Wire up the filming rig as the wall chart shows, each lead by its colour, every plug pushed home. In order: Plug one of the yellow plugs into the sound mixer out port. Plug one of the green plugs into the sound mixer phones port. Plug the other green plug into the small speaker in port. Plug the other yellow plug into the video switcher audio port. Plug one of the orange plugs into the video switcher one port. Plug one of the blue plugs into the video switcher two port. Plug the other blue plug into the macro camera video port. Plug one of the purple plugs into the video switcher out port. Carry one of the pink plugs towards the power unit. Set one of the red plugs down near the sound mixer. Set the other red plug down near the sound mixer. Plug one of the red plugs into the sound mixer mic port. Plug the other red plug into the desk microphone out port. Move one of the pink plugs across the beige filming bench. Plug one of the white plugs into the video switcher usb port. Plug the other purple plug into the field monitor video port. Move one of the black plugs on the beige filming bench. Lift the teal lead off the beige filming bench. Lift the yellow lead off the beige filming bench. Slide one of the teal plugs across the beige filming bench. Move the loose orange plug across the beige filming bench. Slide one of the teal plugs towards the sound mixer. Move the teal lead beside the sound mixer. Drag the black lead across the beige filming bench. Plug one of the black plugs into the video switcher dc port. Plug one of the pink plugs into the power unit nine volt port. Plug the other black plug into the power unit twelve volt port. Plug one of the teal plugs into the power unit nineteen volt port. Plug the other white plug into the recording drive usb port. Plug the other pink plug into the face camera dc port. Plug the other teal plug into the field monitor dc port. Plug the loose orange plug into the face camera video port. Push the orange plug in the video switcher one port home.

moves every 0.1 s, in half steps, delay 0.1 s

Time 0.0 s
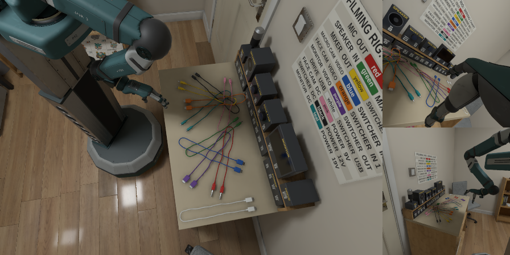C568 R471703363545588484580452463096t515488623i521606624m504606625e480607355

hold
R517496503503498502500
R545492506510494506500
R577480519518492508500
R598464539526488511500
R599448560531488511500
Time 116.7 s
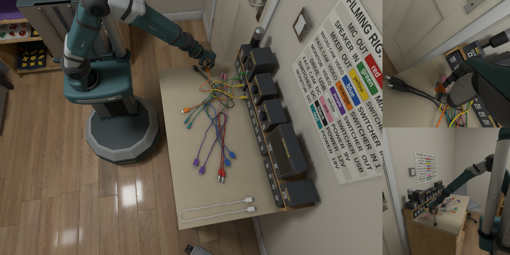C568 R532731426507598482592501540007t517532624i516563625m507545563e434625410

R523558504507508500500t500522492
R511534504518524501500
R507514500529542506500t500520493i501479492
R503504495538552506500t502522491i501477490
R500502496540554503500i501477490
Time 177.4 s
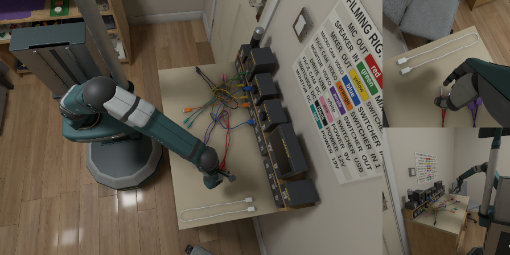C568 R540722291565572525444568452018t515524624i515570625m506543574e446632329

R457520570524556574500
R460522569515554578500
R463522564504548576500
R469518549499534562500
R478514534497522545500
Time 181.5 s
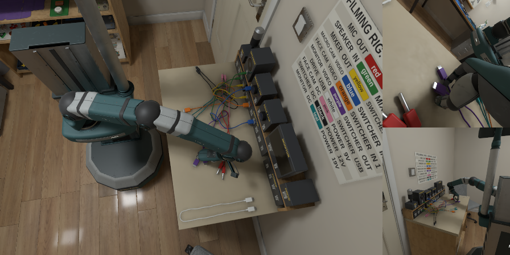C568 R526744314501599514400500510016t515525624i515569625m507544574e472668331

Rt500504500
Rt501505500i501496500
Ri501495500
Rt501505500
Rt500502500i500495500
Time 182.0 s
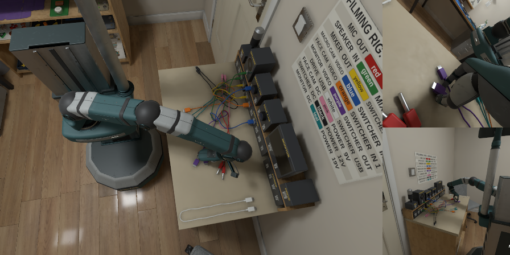C568 R526744314501599514400500510010t515529624i515565625m507544574e472668331

R500502500t501508498i501491498m500500499
Rt502517494i503483494m500500497
Rt502524491i504476490
Rm500500497
Rt502524491i504476490m500500497
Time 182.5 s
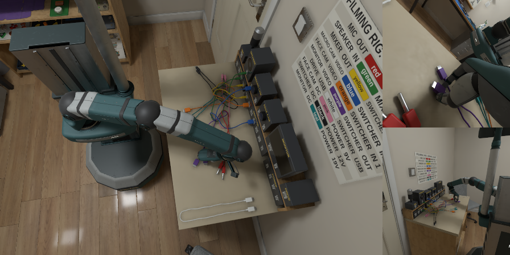C568 R526744314501599514400500510006t515532624i515562625m507544572e472668331

Rm500500497
Rm500500497
R500498500
R500482500m500500497
R501464498t502521493i504479492m500500497
R499456497t501513496i503486495m500500497
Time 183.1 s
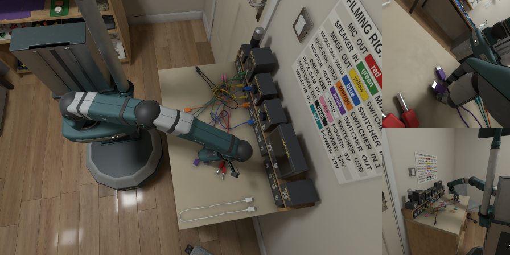C568 R526741314501599514400500510006t515532624i515562625m507544566e472667331

R499462497t500510497i501489497m500500497
R498476499m500501498
hold
Ri502488496
R500500500
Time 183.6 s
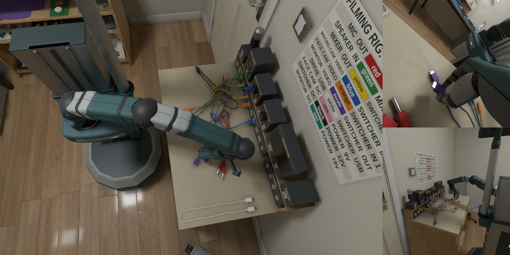C568 R526735313501599514400500510007t515532624i515563626m507545563e470664332

B499500500
B491500500
B477500500
B461500500
B450500500
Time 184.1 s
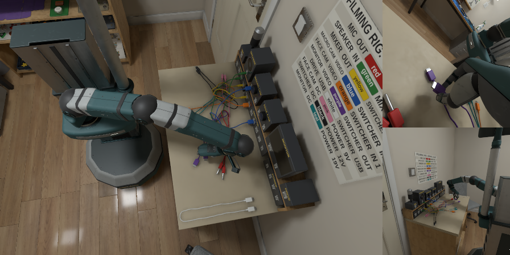C568 R525735319501599514400500510007t515531624i515562625m507545563e470664335

B445500500
B447500500
B456500500
B470500500
B487500500
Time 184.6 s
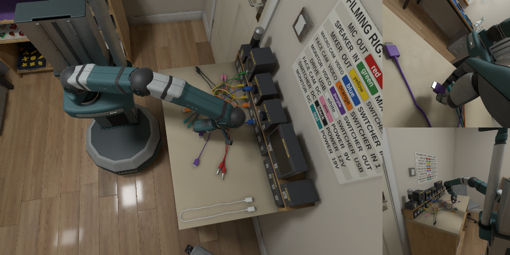C568 R521735345501599514400500510007t515531624i515562625m507545563e465664361

hold
hold
hold
hold
hold
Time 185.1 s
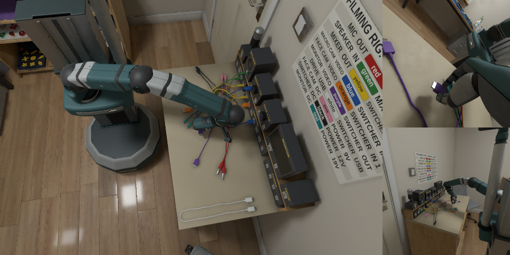C568 R520735346501599514400500510007t515531624i515562625m507545563e465664364

hold
hold
R508482486509488489500
R515466470517472475500
R523462453526454460500
R531472444526440452500
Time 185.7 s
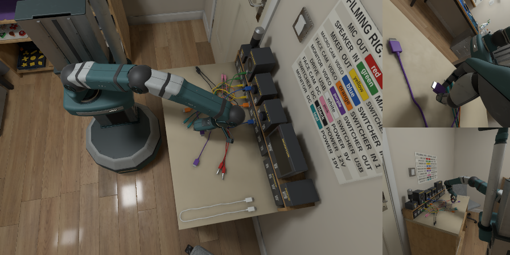C568 R522732343508598521400508501007t515531624i515562625m507545563e463661363

R537484436523432449500t501512496i502487496
R540496435516426449500t501515495i502485495
R541502438510422450500t502517495i503483494
R544502440502420453500t502519494i504480493
R544500440496420456500t502522493i504478492
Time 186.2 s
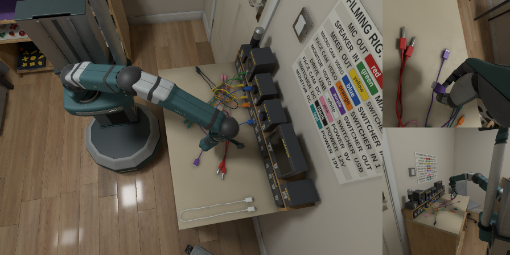C568 R532728329524583550429551451007t515532624i515562625m507545563e457655356

R546500441489418459500t502524491i504476490
R546500448483416462500
R546500457478416466500t503523491
R547498474473416470500
R548500493470416473500t509522492i495477489
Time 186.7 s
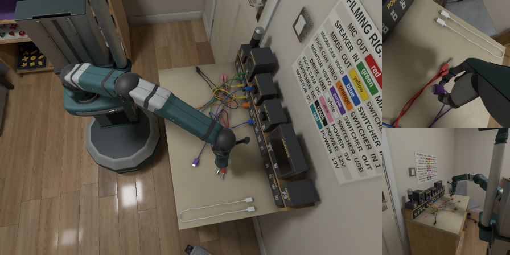C568 R544728315511582556500557418004t511534623i525561625m507545563e456657351

R547500514466418475500
R545498526464418479500t511522492i497476489
R545498531460420481500i502476490
R545500533457420482500t503524491i504478491
R546506536452422483500
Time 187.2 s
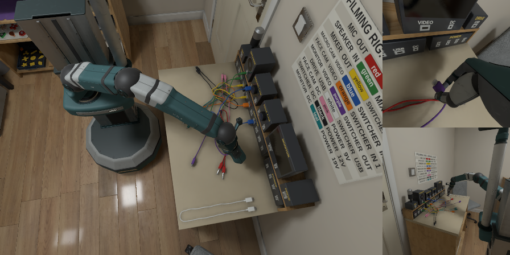C568 R555728317494595530569526432006t520532624i516562625m507545563e456654355

R548516540454428484500i500476490
R550542536467450490500
R549568531482474494500
R539570520498494496500t498523491
R525554512507508495500
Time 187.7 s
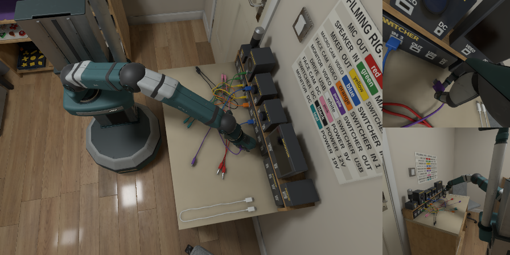C568 R567736324498600495596501472006t520532624i517562625m507545563e460657360

R512530503518528490500
R504514498530544485500
R498504496534552481500
R497504498535554476500
R497504498535552472500
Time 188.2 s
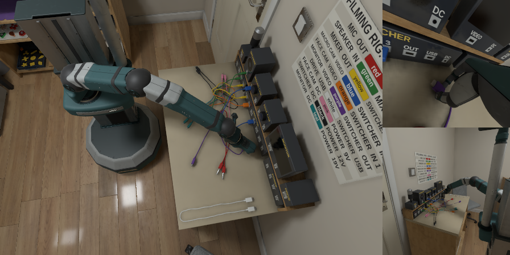C568 R571744326509599513585499447006t518533624i517562625m507545563e462662360

R495504497534550466500
R494506499534548462500
R496508500532544456500
R495508501530538453500
R495510501528532449500
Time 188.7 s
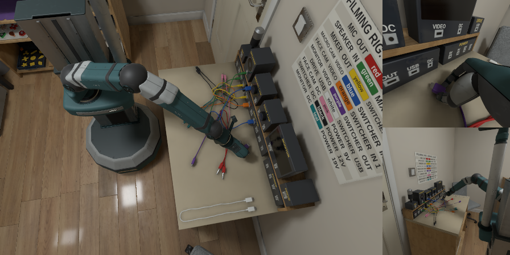C568 R572744326548583530554499416005t516533624i517562625m507545563e459655360

R496510502523524453500
R499510502517516463500
R501506503509508480500
hold
R500502500501500498500
